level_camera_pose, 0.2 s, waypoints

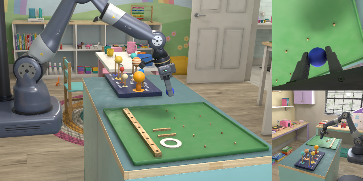R 152 412 1366, 30 95 0, -2 1 100, 34. Base. Camera 523, 1 29 96, 100 -3 0
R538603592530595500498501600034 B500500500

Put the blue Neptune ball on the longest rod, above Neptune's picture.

R533601604529596504486500599000
